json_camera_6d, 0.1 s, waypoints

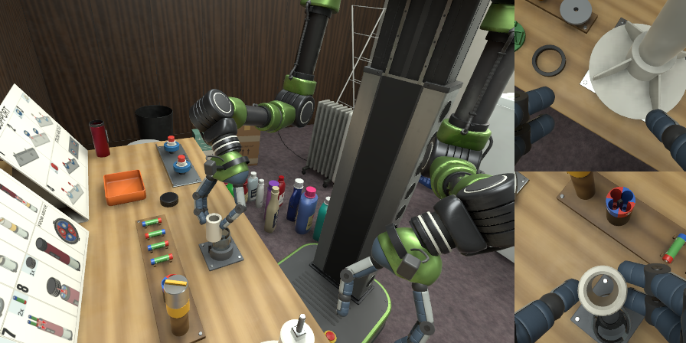R -91 104 631, -25 96 7, -92 -26 28, 26, tips 0 -22 145, 12 22 146, -12 22 147. L 169 226 430, -40 91 8, -78 -38 50, 69, tips 0 44 146, 12 -43 147, -12 -43 147. Base. Camera 573, 8 -85 -52
{"right": {"position": [-0.091, 0.104, 0.631], "rotation": [-0.292, -0.005, -0.956, -0.922, -0.265, 0.283], "gripper": 0.026, "thumb": [0.000, -0.022, 0.145], "index": [0.012, 0.022, 0.146], "middle": [-0.012, 0.022, 0.147]}, "left": {"position": [0.169, 0.226, 0.430], "rotation": [-0.484, -0.134, -0.865, -0.780, -0.382, 0.496], "gripper": 0.069, "thumb": [0.000, 0.044, 0.146], "index": [0.012, -0.043, 0.147], "middle": [-0.012, -0.043, 0.147]}, "base": [0.000, 0.000, 0.000]}

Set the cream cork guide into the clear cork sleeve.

{"right": {"position": [-0.086, 0.098, 0.649], "rotation": [-0.292, -0.007, -0.956, -0.922, -0.263, 0.284], "gripper": 0.012, "thumb": [0.000, -0.010, 0.142], "index": [0.012, 0.012, 0.143], "middle": [-0.012, 0.013, 0.144]}, "left": {"position": [0.169, 0.227, 0.430], "rotation": [-0.482, -0.132, -0.866, -0.779, -0.388, 0.493], "gripper": 0.070, "thumb": [0.000, 0.044, 0.146], "index": [0.012, -0.043, 0.147], "middle": [-0.012, -0.043, 0.147]}, "base": [0.000, 0.000, 0.000]}
